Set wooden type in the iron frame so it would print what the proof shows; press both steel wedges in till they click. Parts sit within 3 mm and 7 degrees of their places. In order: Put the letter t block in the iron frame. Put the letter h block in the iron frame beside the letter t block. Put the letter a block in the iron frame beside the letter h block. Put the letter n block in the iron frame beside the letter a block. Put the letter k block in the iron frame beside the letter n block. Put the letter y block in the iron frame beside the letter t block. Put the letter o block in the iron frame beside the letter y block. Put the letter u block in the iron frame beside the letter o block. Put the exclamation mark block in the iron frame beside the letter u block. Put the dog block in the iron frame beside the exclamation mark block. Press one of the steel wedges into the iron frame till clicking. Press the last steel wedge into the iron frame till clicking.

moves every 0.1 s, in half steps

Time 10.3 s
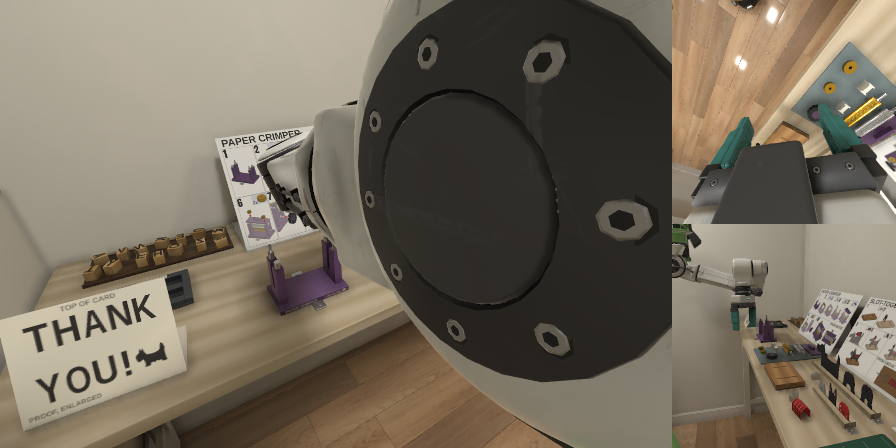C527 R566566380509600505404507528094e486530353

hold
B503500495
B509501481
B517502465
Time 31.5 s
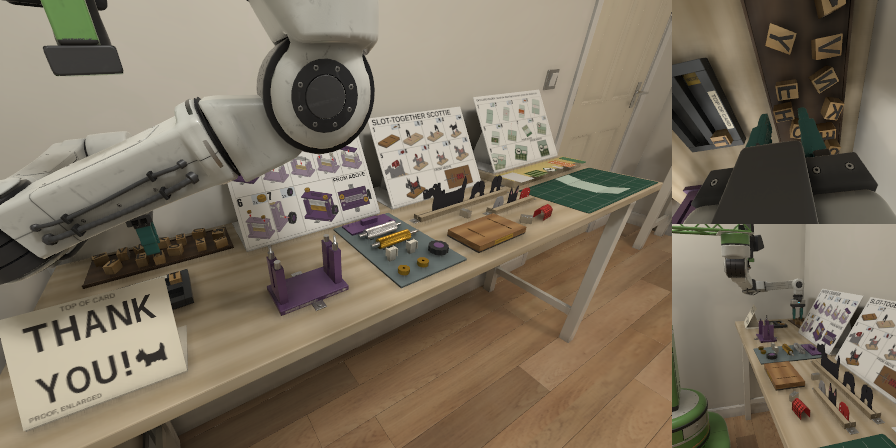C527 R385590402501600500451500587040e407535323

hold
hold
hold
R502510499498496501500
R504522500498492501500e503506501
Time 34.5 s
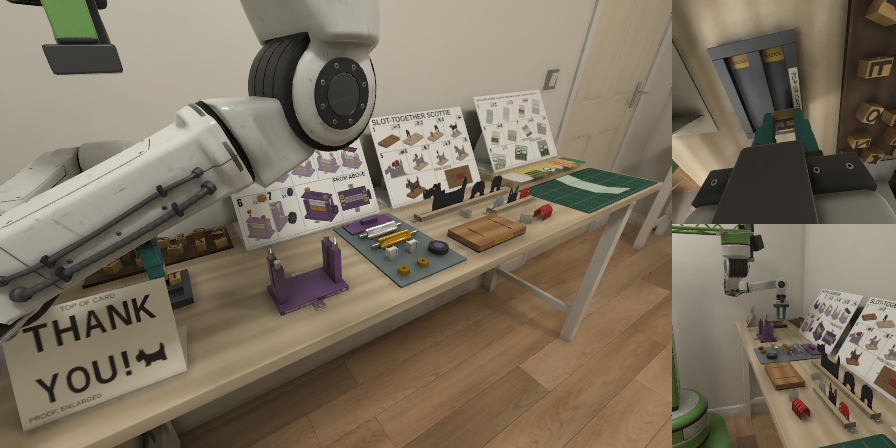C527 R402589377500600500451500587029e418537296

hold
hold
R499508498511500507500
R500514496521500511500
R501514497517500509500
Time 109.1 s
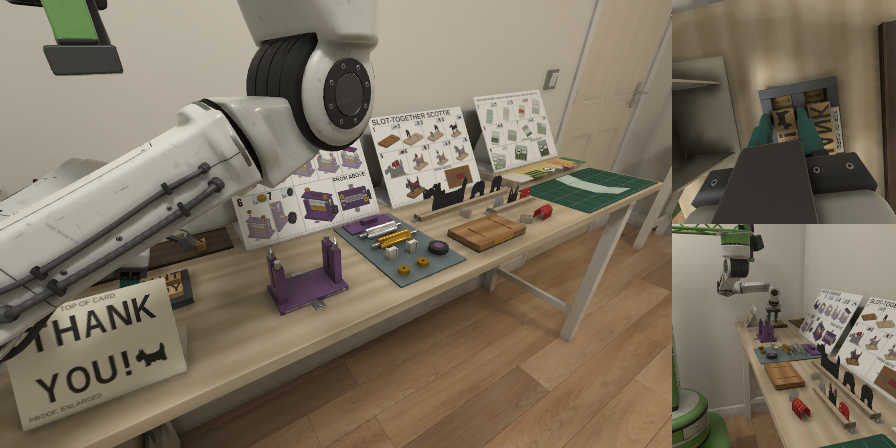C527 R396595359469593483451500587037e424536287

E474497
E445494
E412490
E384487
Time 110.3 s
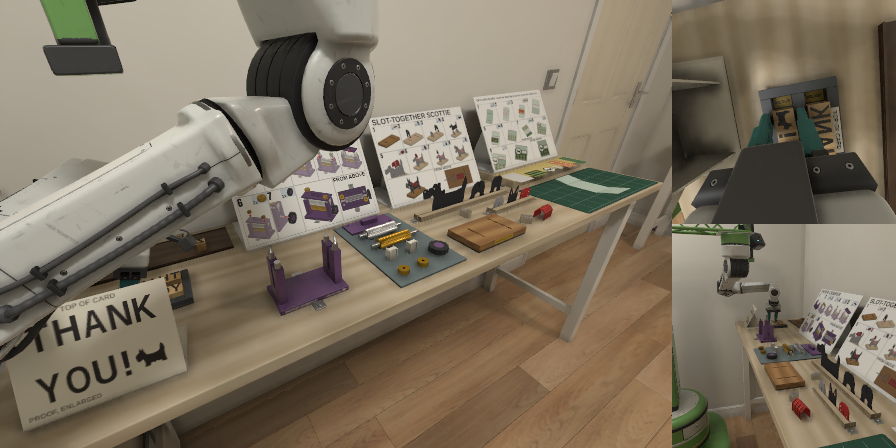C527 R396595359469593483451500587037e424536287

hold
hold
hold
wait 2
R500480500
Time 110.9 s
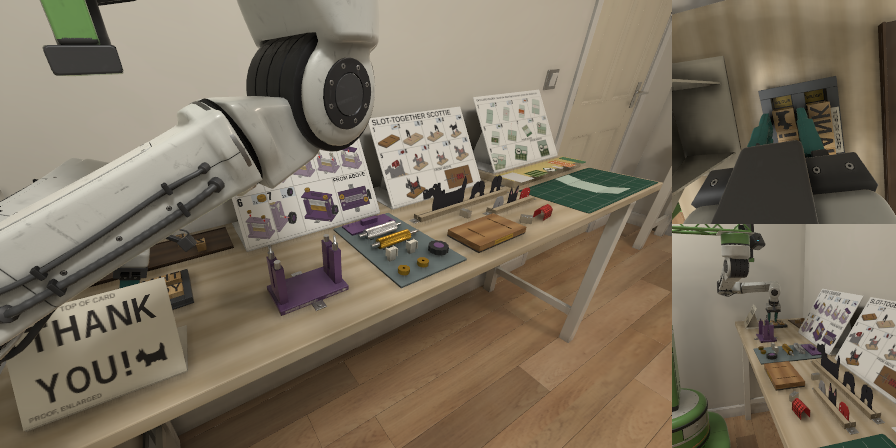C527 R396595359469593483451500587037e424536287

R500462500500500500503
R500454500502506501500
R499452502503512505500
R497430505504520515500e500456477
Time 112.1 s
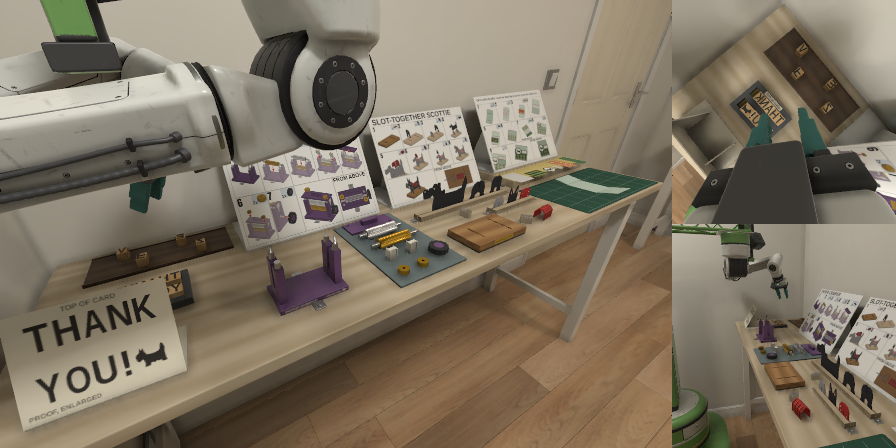C527 R407551385453587515507486599040e411513298

R571486611503540497500
R573488611506538500500
R577490608511538503500
R582494604513540503500e481502600
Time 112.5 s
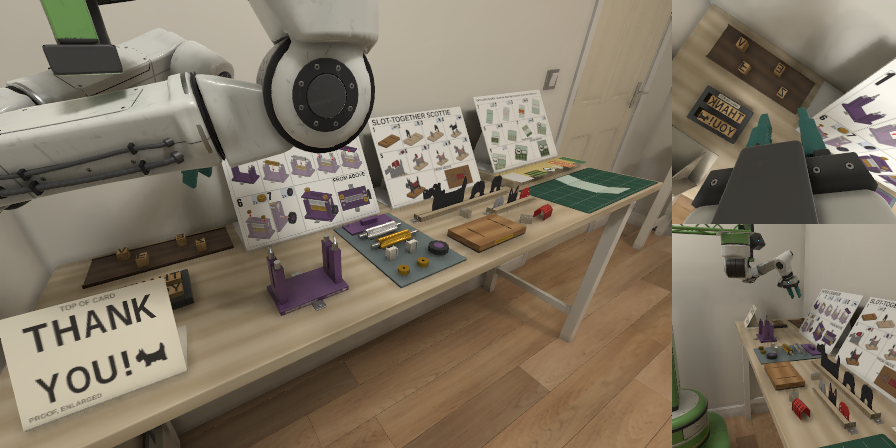C527 R423549409460586532535482592040e403516323

R585494601512540505500e484498602
R591494600514540505500e493498605
R594494597516540506500e495488597
R599494589519540507500e503490595
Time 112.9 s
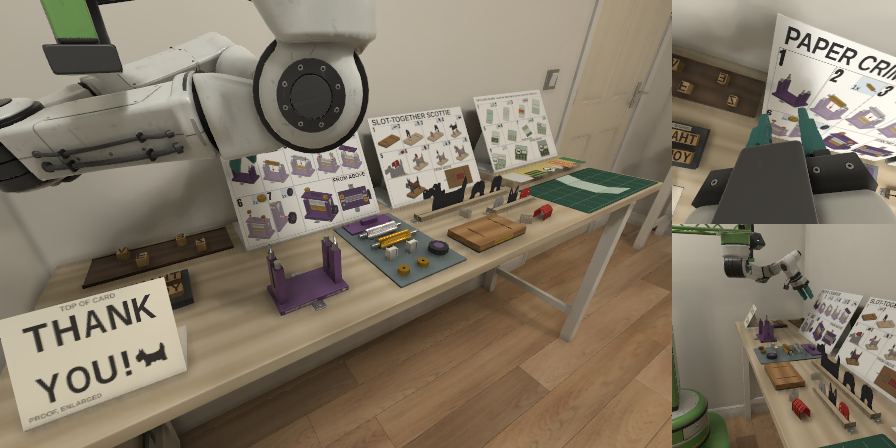C527 R442548431469580551561476575040e401515345

R601494585521540509500e513502596
R605494582522538511500e516510597
R610494576523538510500e524510595
R614494569523536508500e529510594
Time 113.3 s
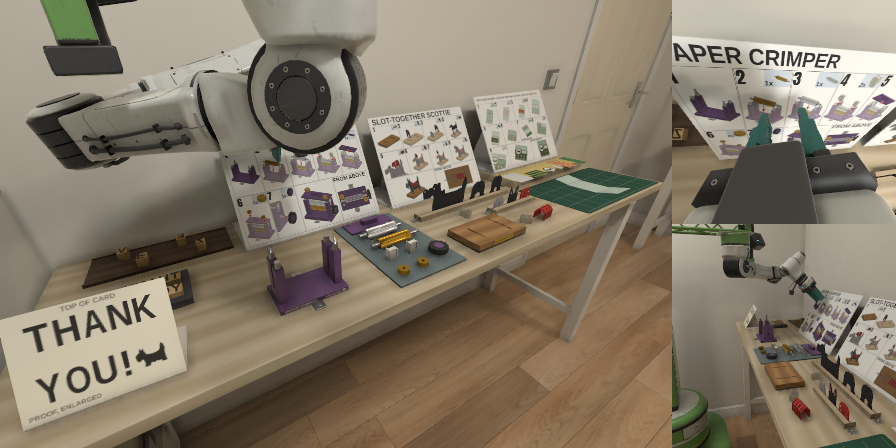C527 R462547447479571568580472553040e405516367

R618494561521536507500e535510592
R620496555516536506500e545524589
R623498548512536505500e548524586
R624498539508534506500e555514589
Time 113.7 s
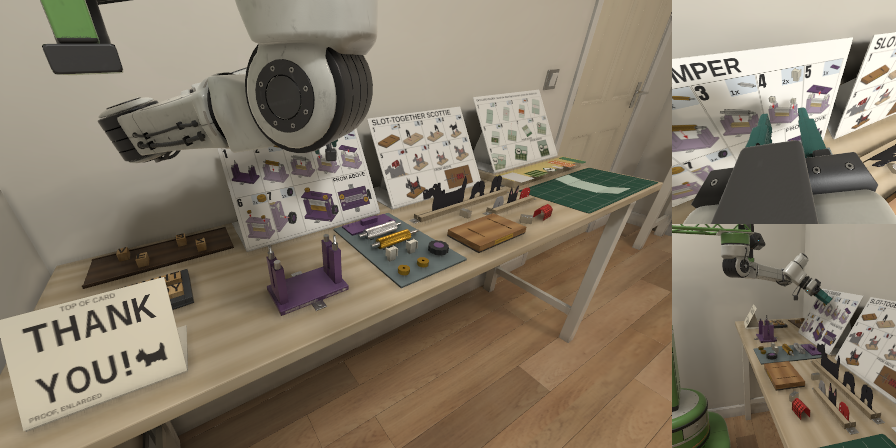C527 R491546461499560580593471523040e414519387

R629498532506534507500e561500589
R629500525502534506500e564492584
R629502519500534506500e567490579
R630504513498534509500e575486577
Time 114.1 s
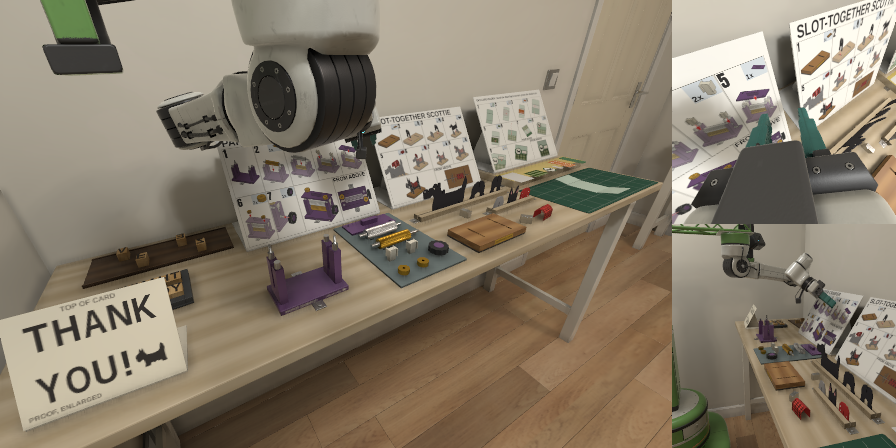C527 R519546467516559579597476498040e428518406

R632504506494534510500e584482575
R630506498489534511500e589478569
R628510492483534515500e596474565
R627514487478534518500e605470561
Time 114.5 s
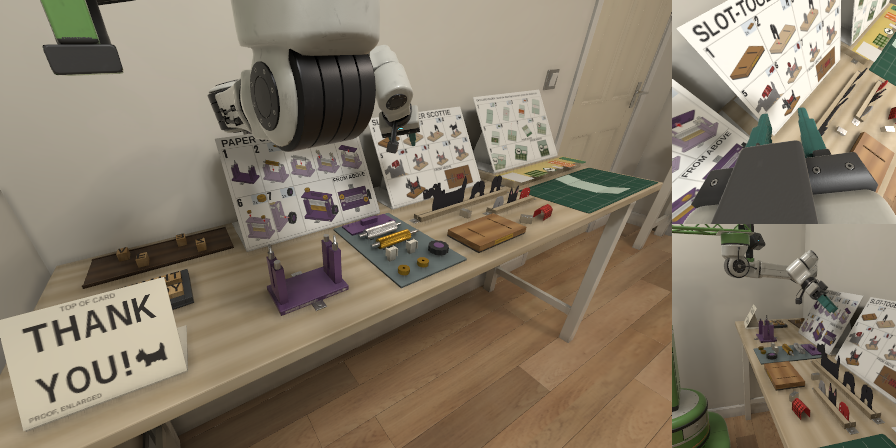C527 R548548467529567569596484475040e448513422

R627518480473536522500
R624522475472536526500
R619530472470534529500
R612544470470534529500
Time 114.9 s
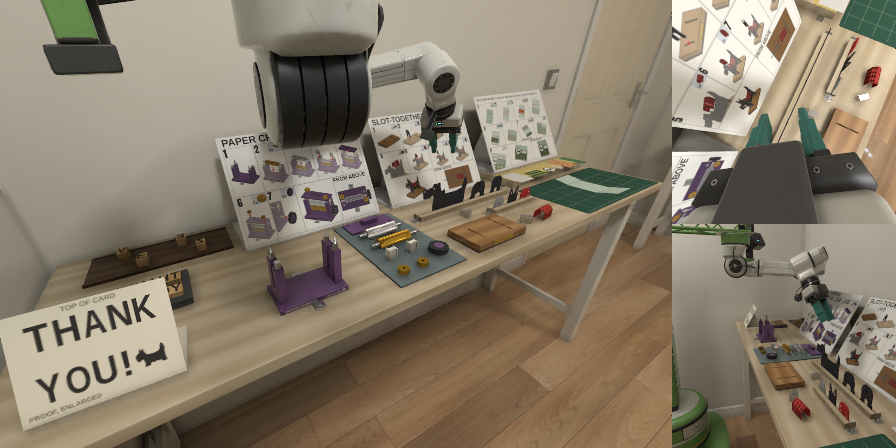C527 R575553462529585545588494453040e475509432

R599564469471536531500e628512513
R569590473471536533500e613524503
R540608479473536532500e590538494
R513612486473534530500e576546490
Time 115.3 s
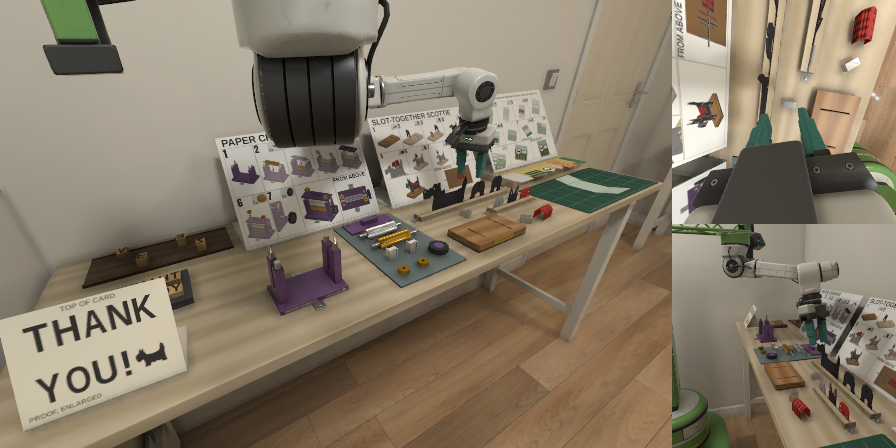C527 R591572456515597518573501432040e500514433

R500602492472530528500
R497578495479522522500
R497552495487516514500
R497530497493508506500
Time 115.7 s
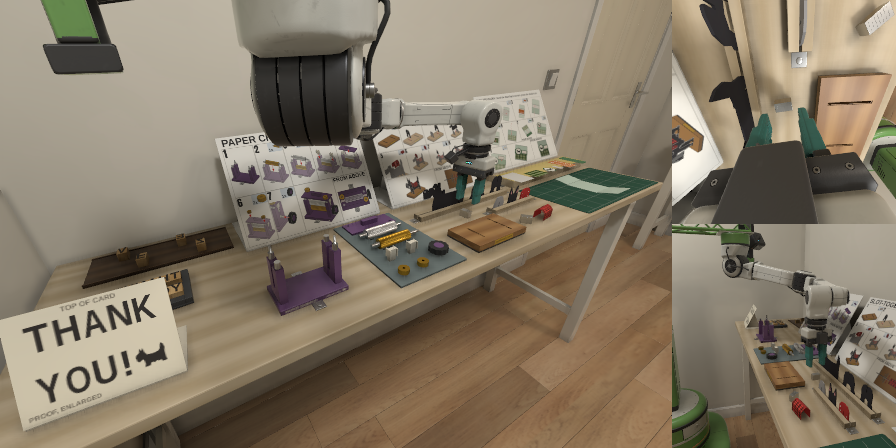C527 R591588455501600502561501420040e512522431

R500518500
R501506502
hold
hold
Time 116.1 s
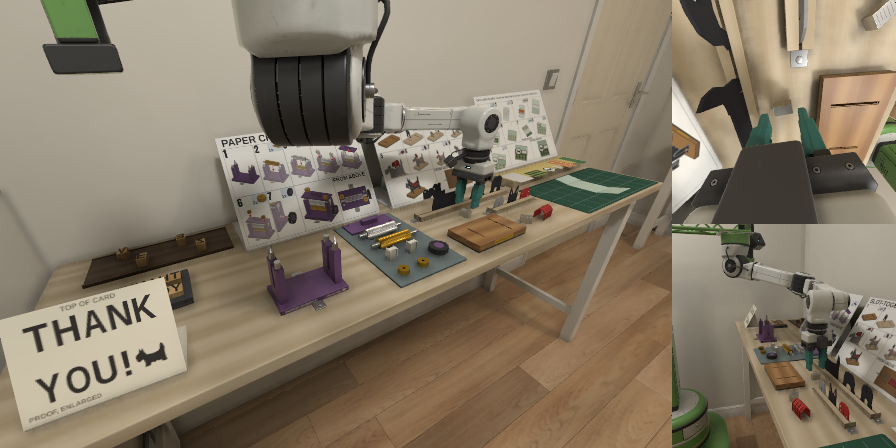C527 R591592455500600500559500419040e513523430

hold
hold
R498514499
R495526497502498499500
R495528497
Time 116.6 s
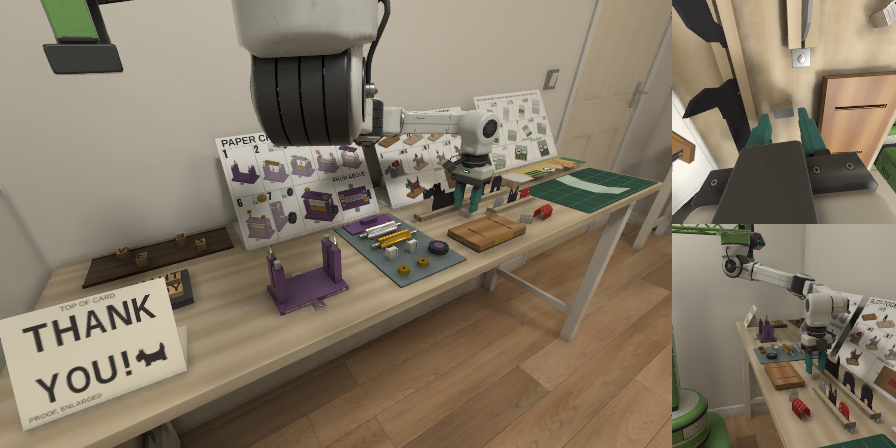C527 R590595455500600500560500420040e512525430

R498520499500498500480
R500512500
hold
R500502500
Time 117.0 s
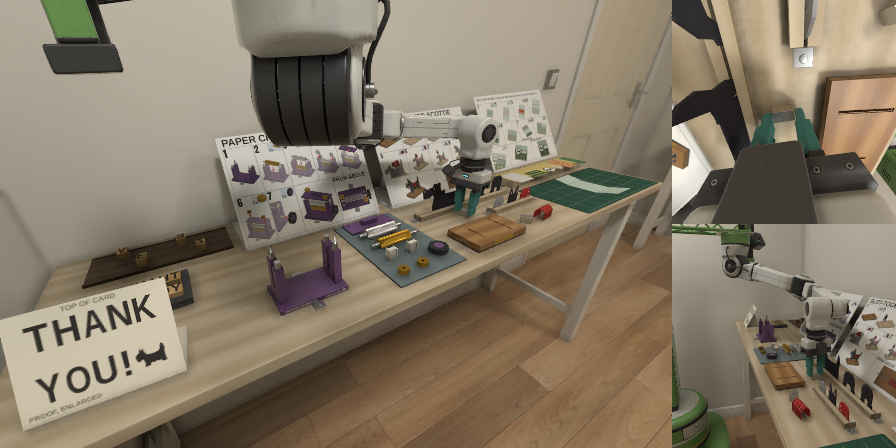C527 R590598454500600500560500420032e512527429

hold
hold
R500488500
R500472500e497482505
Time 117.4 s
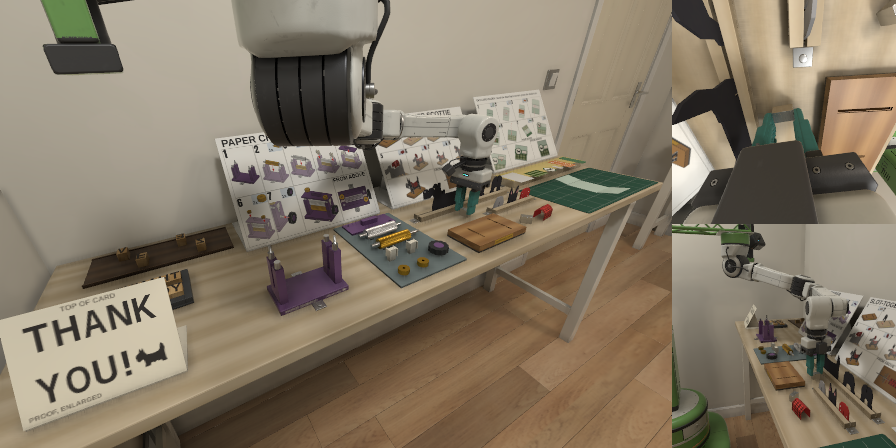C527 R590597454500600500560500420028e512526430

R500452500e494470508
R500444500e494468508
R500446500501500498500e488470508
R502446501507500494500
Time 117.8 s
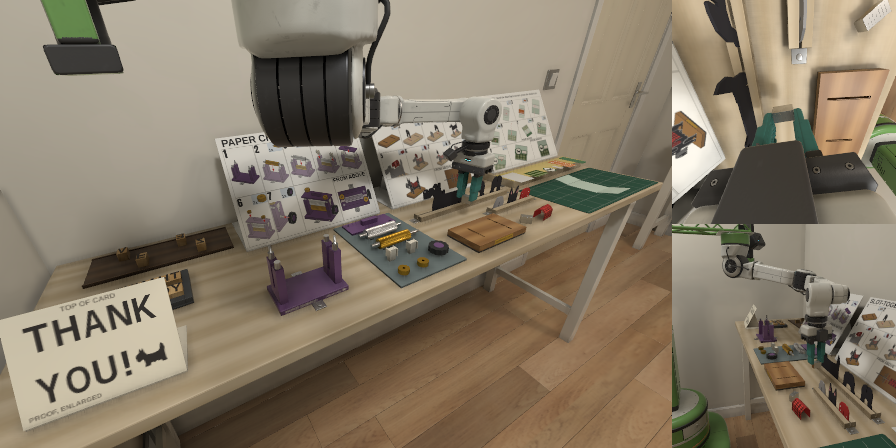C527 R590585455501600502560500420028e510520431

R501428504517500485500
R494408508527500478500
R467404515533496475500
R435412520533494475500e379456506
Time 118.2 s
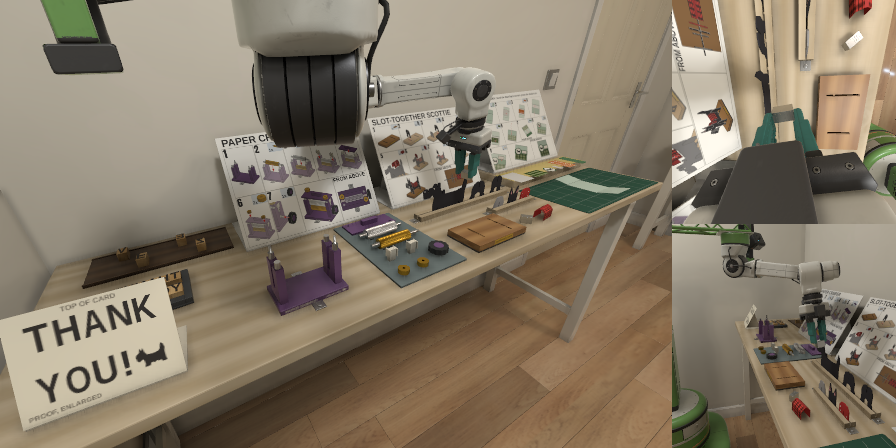C527 R585566457517596522562507422028e497512434

R405434524533490477500
R386456522536486478500
R379472520536482480500
R376480515537478482500
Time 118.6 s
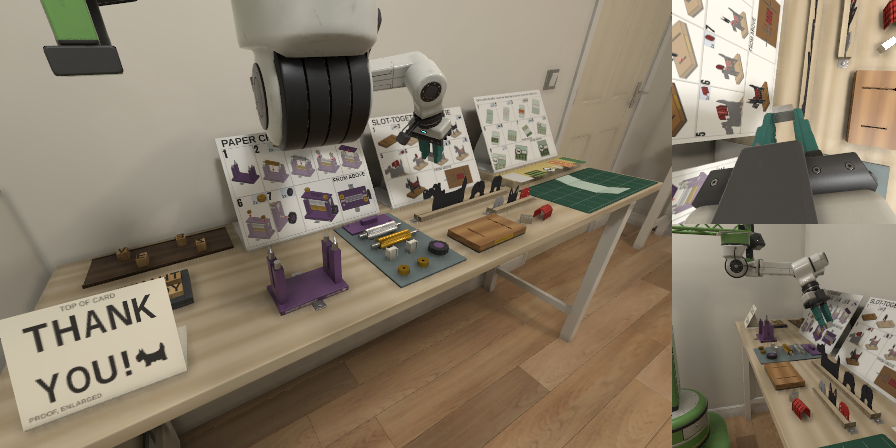C527 R560557462528582549572516433028e465508430

R375484511535474482500e371506446
R371486506533472483500e379512435
R371490499525470487500e390522430
R370492496518468489500e401522425
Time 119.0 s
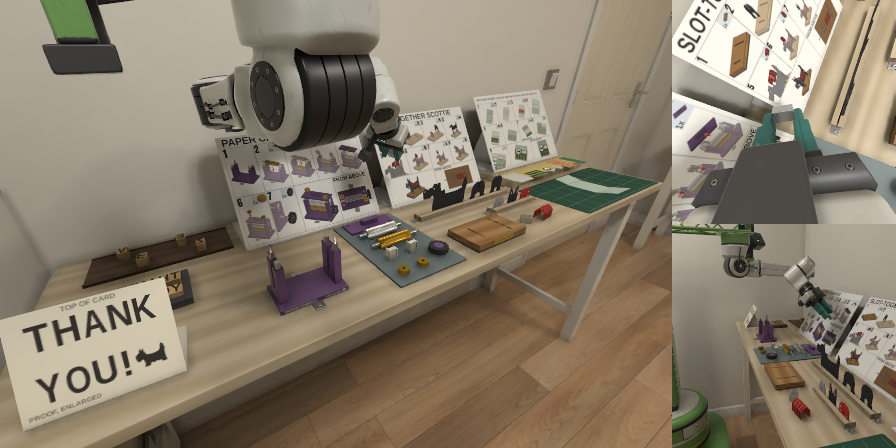C527 R536555463525567570585519451028e439512416

R371494489508466492500e413512424
R368498480496464493500e423502421
R370502471484462494500e429496422
R371504466474460495500e440490425
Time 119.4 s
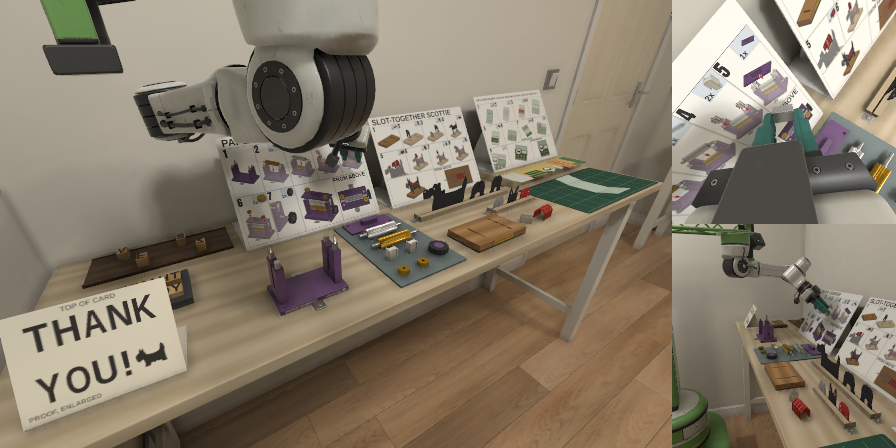C527 R504554458507569572597512479028e421513399

R371504460469460494500e443484420
R373504453467460494500e449486418
R376504446469460494500e454488413
R381504443472462495500e457486410
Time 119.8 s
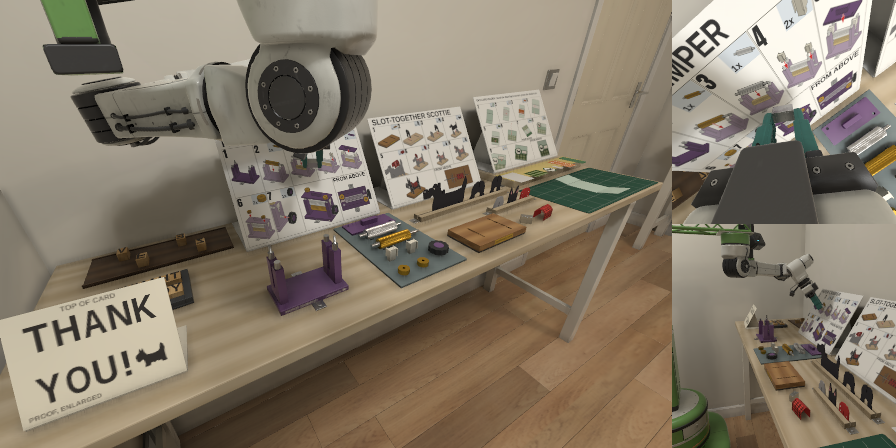C527 R477555447492583555600505507028e409510380

R382504439476466496500
R385502434481470499500e469522394
R388500429482474501500e477538392
R392500423480480503500e484524393
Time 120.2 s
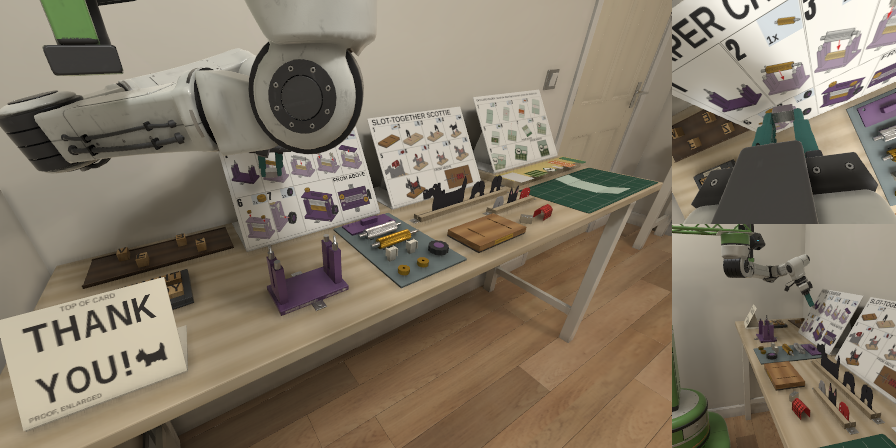C527 R455556434484589542597506525028e402514357

R396500420481488505500e491512391
R399502417481494507500e496508385
R402502413482504509500e505508379
R405502410482512511500e515506380
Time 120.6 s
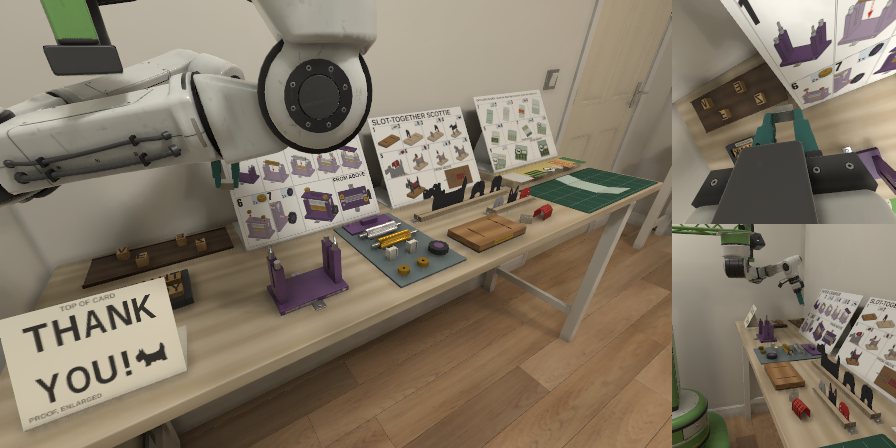C527 R430556414477593528595516526028e401516331

R409502407482520517500e524508380
R410502406483528521500e532492382
R414504403479536522500
R417506398475544523500
